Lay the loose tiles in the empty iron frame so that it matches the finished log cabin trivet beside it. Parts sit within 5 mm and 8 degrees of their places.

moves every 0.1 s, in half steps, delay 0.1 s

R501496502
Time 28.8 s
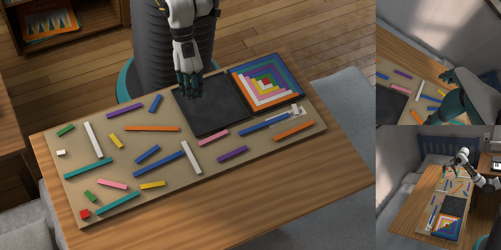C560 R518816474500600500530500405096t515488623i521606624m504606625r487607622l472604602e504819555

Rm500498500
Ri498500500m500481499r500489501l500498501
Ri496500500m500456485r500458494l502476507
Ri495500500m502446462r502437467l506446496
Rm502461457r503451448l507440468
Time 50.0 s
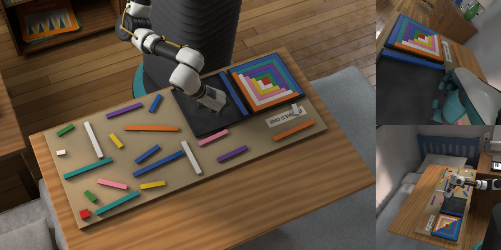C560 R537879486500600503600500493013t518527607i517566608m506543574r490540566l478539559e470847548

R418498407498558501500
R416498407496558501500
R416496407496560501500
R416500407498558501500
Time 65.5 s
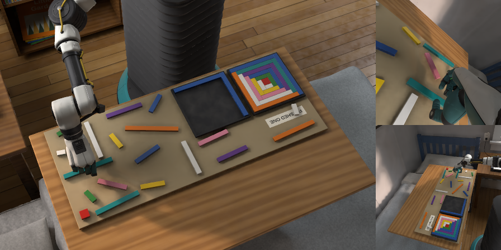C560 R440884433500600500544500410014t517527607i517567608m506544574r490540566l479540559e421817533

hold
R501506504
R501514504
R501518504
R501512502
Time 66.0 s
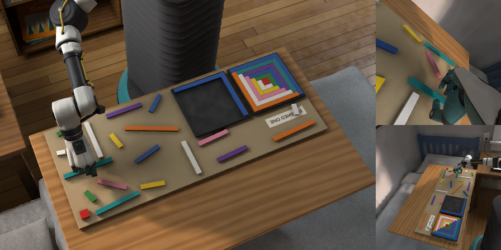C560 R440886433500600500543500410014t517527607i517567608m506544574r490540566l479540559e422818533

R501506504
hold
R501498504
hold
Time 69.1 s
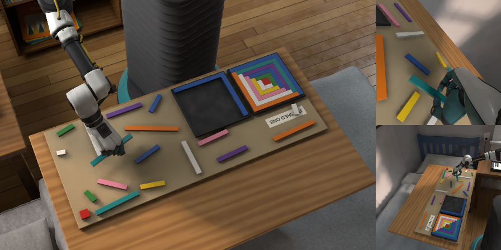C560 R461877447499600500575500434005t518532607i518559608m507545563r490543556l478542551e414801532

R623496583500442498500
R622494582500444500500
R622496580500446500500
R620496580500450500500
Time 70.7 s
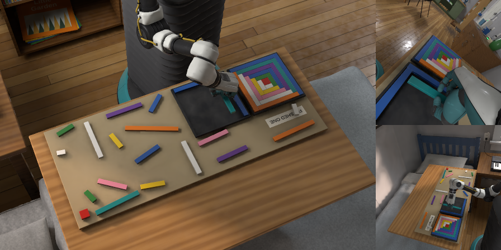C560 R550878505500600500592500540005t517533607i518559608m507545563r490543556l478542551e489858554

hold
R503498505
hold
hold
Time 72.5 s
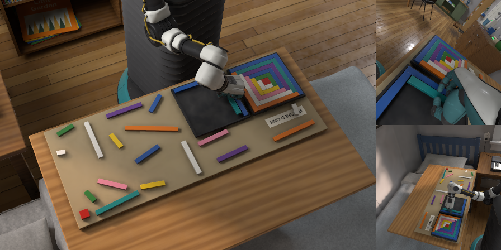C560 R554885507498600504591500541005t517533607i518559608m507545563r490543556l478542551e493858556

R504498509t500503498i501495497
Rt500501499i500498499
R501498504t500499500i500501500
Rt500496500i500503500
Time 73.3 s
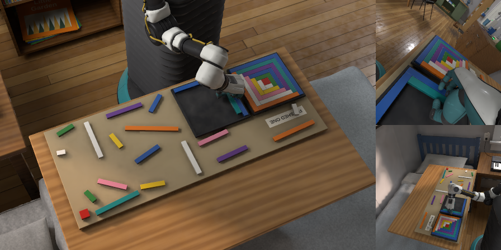C560 R554885508498600504591500541013t517527606i518566608m507544566r490542558l478541552e494858557

Ri499502500m500500506r500500504l500499502
Rm500499505r500500504l500500502
Rr500500502
Rr500500502
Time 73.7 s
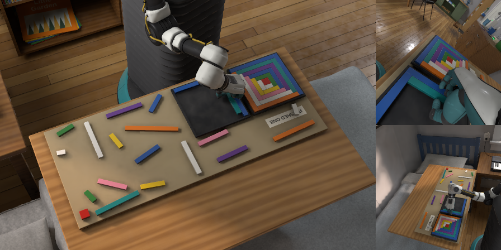C560 R554885508498600504591500541014t517527606i517568608m507544573r490541563l478540556e494858557

Ri500499499l501500502
Rr500499501
R500492502i500499500r500499501
R498484500r500499501l500500501
R492474483498508500500i500499501
R479468460498520500500i500499500
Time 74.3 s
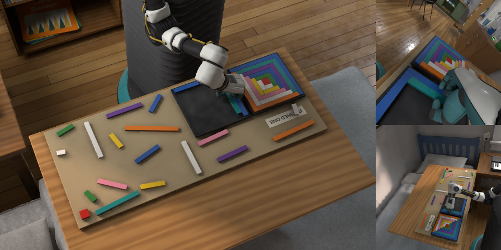C560 R554884508498600504591500541013t517527606i517567608m507543574r490540566l479540559e494858557

R462468431500534500500
R446474402500546500500
R436484385498554500500
R434492378496558499500
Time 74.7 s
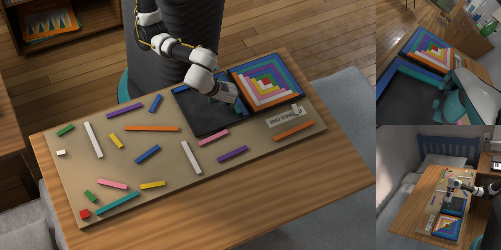C560 R546879493499600504598500518013t517527606i517567608m507543574r490540566l479540559e485856548

R432496378496560499500
R434496378498560500500
R433496380498558501500
R434496378496558501500
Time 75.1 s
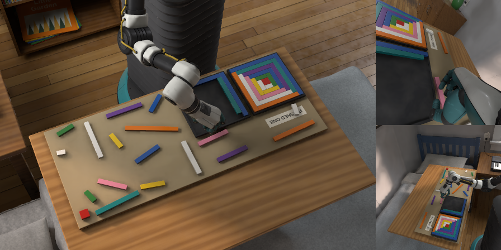C560 R533879469501600503598500479013t517527606i517567608m507543574r490540566l479540559e472850538

R434496378496558501500
R434498376496558501500
R434496376498558501500
R434498378498558501500
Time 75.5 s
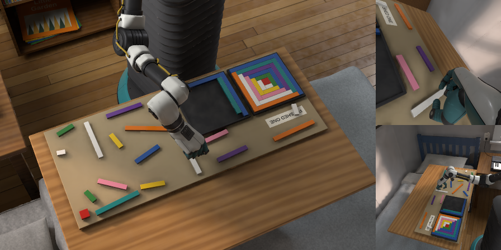C560 R520879445501600502583500444013t517527606i517567608m507543574r490540566l479540559e469843530

R441500392497552503500
R455508418495542503500
R473510452495526503500
R490506481498512501500
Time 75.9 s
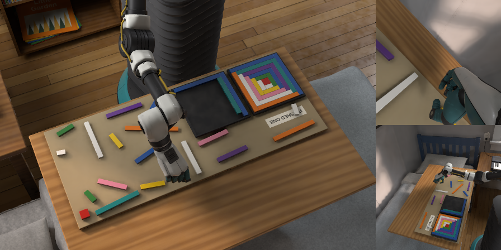C560 R509880425501600501561500421013t517527606i517567608m507543574r490540566l479540559e475834522

R500500498
hold
hold
hold
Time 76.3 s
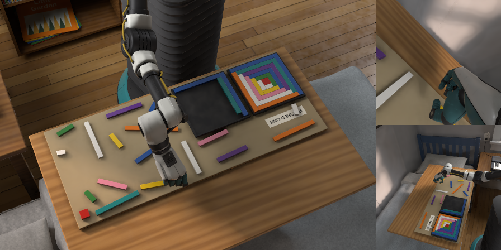C560 R509880424500600500559500419013t517527606i517567608m507543574r490540566l479540559e476833520

B500493497
R499496504 B501482492
B502470487
B502462483
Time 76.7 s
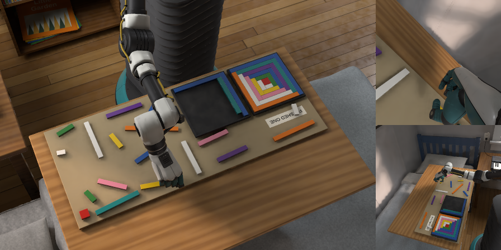C560 R503880421499600500558500418013t517527606i517567608m507543574r490540566l479540559e473833519

B502455480
B502453479
B502457480
B501464483
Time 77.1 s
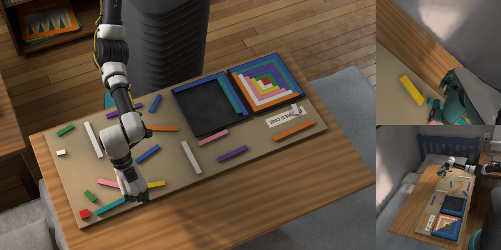C560 R477881408500600500553500415013t517527606i517567608m507543574r490540566l479540559e455833509

B501473488
B500486494
hold
hold
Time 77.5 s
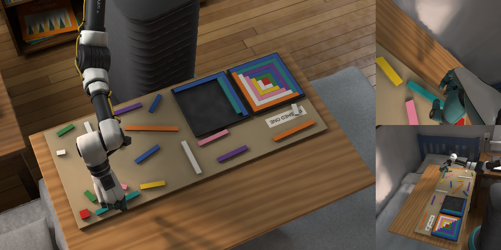C560 R464881403500600500551500414013t517527606i517567608m507543574r490540566l479540559e443834503

hold
hold
hold
hold
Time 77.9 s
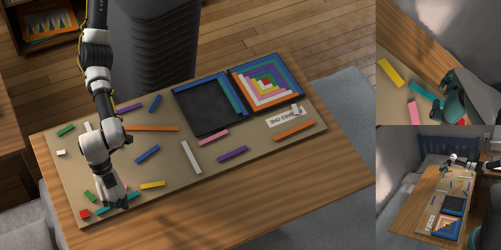C560 R465880404500600500551500414013t517527606i517567608m507543574r490540566l479540559e443833503

hold
hold
hold
hold
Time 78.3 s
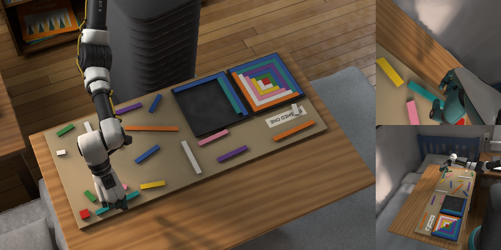C560 R465881404500600500551500414013t517527606i517567608m507543574r490540566l479540559e443833503

R501504502
R501512502
R503514505
R503510505
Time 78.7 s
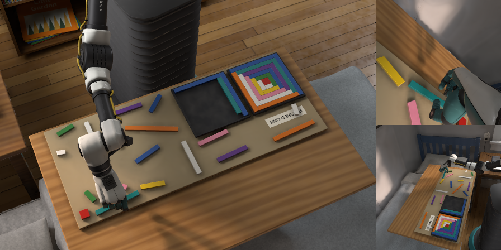C560 R465883404500600500551500414013t517527606i517567608m507543574r490540566l479540559e443833503

R501504504
hold
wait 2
R501496502
R501498502
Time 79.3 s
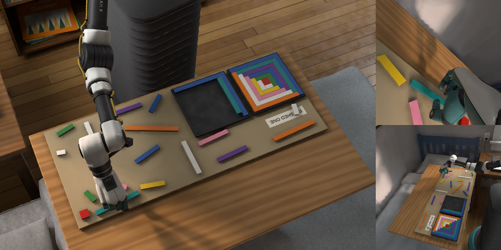C560 R465884404500600500551500414013t517527606i517567608m507543574r490540566l479540559e444833503

R501506502
R501514502
R501516502
R501512504
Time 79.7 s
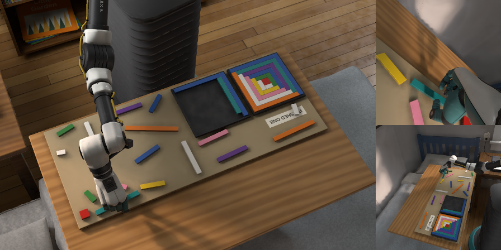C560 R466886404500600500551500414013t517527606i517567608m507543574r490540566l479540559e444833503

R501504504
R501500504
hold
hold
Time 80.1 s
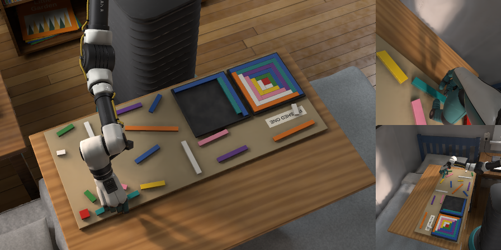C560 R466888404500600500551500414013t517527606i517567608m507543574r490540566l479540559e445833503

R500496502
Rt500505500i500495500
hold
Ri500495500
Ri500495500
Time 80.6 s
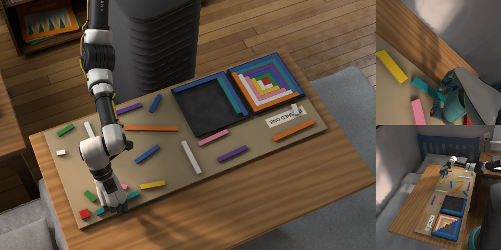C560 R466888404500600500551500414007t517531607i518563608m507543574r490540566l479540559e445833503

Rt500501500i500495500
Rt500502500i500495500
Rt500500499i500499499
Rt501502498i501497498m500500499r500500498l500500499
Rt501504497i501496497m500500497r500500497l500500497
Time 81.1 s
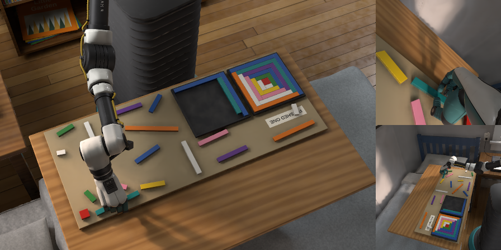C560 R466888404500600500551500414005t517532607i518559608m507543574r490540566l479540559e445833503

Rt501506498i501494498r500500497
Rt500506497i501493497m500500497r500500497l501501498
Rm500500497r500500497l501501498
Rm500500497r500500497l501501498
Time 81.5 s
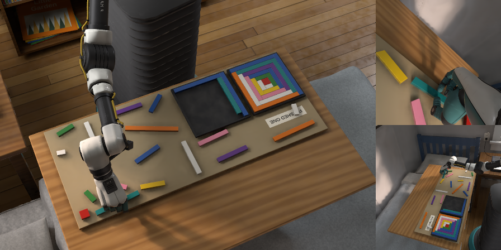C560 R465888404500600500551500414004t517532607i518559608m507544570r490540562l479540556e445833503

R501494504
R501486504m500500497r500501497l500500498
R502476507
R507462514m500500497r500501498l500500498
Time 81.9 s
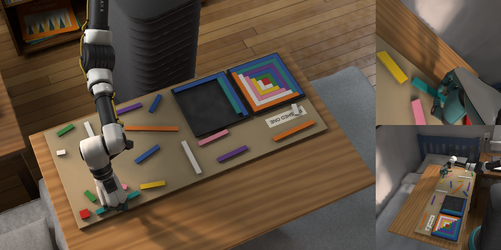C560 R466887404500600500551500414004t517532607i518559608m507544566r490540559l479541553e445833503

R515454529
R526454552m500501498r499501499l500501498
R537458573
R550466595
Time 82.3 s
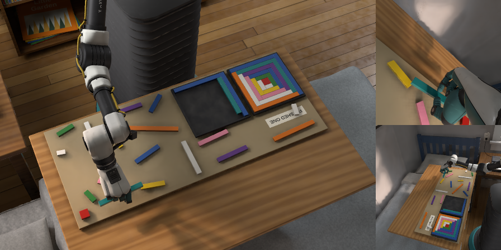C560 R469880410500600500551500414004t517532607i518559609m507544564r490541557l478541551e441838507

R561474608m500501499r500501499
R568486616
R567494618
R567496618502498500500
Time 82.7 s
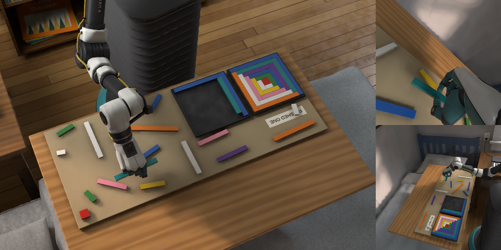C560 R481876430500600499551499414005t517532607i518559609m507545563r490542556l478542551e438849520

R567498620
R567498620
R564498615
R553496594
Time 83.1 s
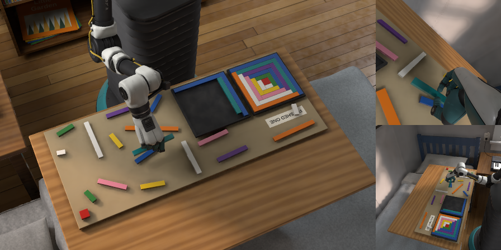C560 R493876452500600500551500414005t517532607i518559609m507545562r490542556l478542551e445859536

R540498570
R522498536500498500500
hold
hold
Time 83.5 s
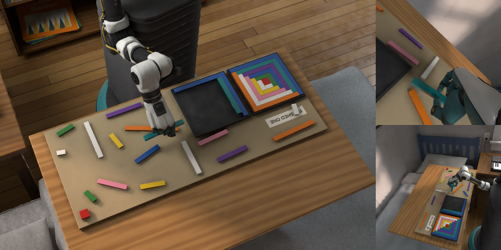C560 R499876464500600499551500414005t517532607i518559609m507545562r490542556l478542551e456863549

hold
hold
hold
R503496503
hold
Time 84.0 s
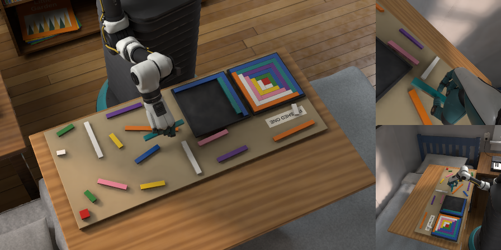C560 R499876464500600500552500414005t517532607i518559609m507545562r490542556l478542551e457863549

hold
hold
B499502499
B497508498
B494518496
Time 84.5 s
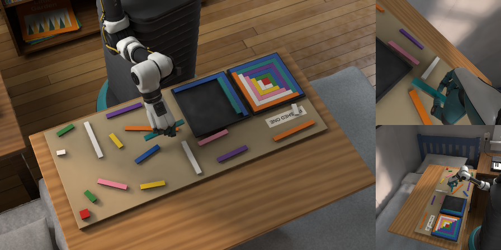C560 R500876464500600500552500414005t517532607i518559609m507545562r490542556l478542551e457862549

B491528494
B489537492
B487545490
B485550488
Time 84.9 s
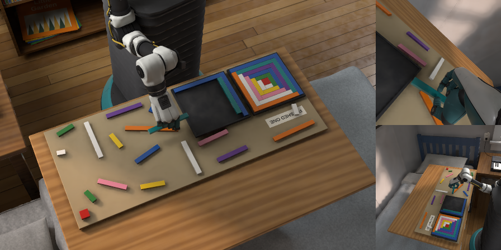C560 R504876472500600500550500414005t517532607i518559609m507545562r490542556l478542551e464863558

R500498500 B483554488
B483556487
B483557487
B483555487
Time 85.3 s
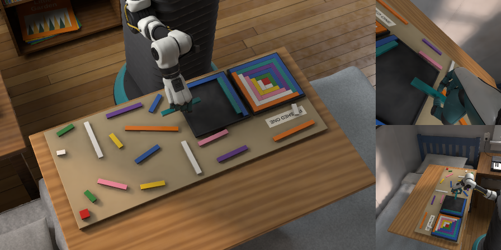C560 R514876489500600500547500412005t517532607i518559609m507545562r490542556l478542551e476862576

B483552488
B485546490
B488540491
B490532493
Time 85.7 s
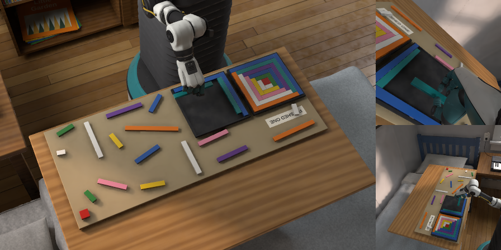C560 R524876506500600500544500410005t517532607i518559609m507545562r490542556l478542551e488862594

B493523495
B496512497
hold
hold
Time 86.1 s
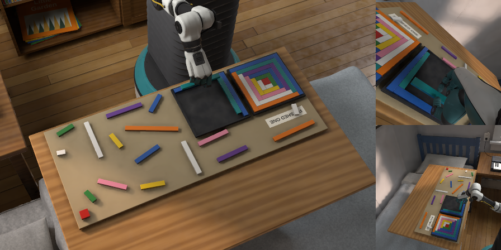C560 R530876514500600499543500410005t517532607i518559609m507545562r490542556l478542551e495862602

Ri502492495r500501500
hold
hold
hold
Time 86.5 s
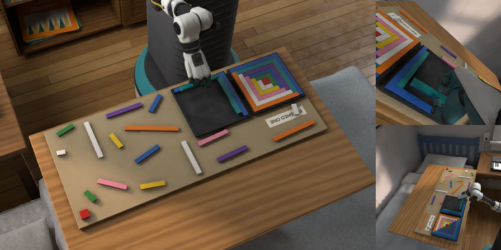C560 R529876513500600500543500410005t517532607i519559608m507545562r490543556l478542551e495862602

hold
hold
hold
R501506502
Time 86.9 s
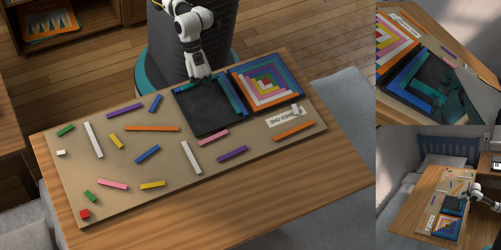C560 R529876513500600500543500410005t517532607i519559608m507545562r490543556l478542551e495862602

R501514504
R500516506
R501512504
hold
